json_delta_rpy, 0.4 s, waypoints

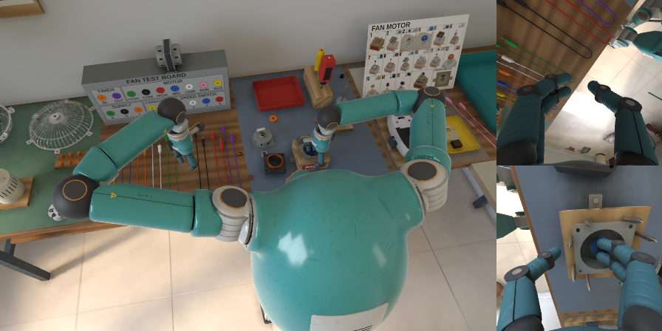R 356 -97 65, 5 1 -100, 100 1 5, 54, tips 0 -37 145, 12 34 145, -12 34 145. L 314 347 202, -2 0 -100, -87 -50 2, 25, tips 0 22 146, 12 -21 147, -12 -20 147. Base. Camera -254 233 1068, 52 -7 -85, -15 -99 -1

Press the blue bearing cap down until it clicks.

{"right": {"position": {"x": -1.3, "y": -0.3, "z": -13.0}, "rotation": {"roll": -0.1, "pitch": 1.6, "yaw": 0.1}, "grip": 0.47, "thumb": {"thumb_x": 0.0, "thumb_y": -0.3, "thumb_z": 0.0}, "index": {"index_x": 0.0, "index_y": 5.6, "index_z": 3.2}, "middle": {"middle_x": 0.0, "middle_y": 4.4, "middle_z": 3.2}}, "left": {"position": {"x": 1.0, "y": -0.1, "z": 0.6}, "thumb": {"thumb_x": 0.0, "thumb_y": 0.1, "thumb_z": 0.1}, "index": {"index_x": 0.0, "index_y": 0.6, "index_z": -0.6}, "middle": {"middle_x": 0.0, "middle_y": 0.8, "middle_z": -0.5}}, "base": {"forward": 0.0, "left": 0.1, "turn_left": 0.0}}
